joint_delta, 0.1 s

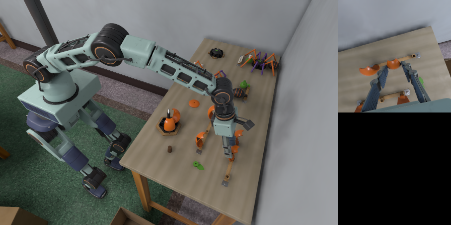R joints -4 60 11 55 -17 48 17, 777 98 892, 33 -1 -94, 0 -100 1, 48. Torso joints 335. Base. Camera 720 -367 1569, -27 59 -76, 90 43 1

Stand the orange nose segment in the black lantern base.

R500489501500502510499494
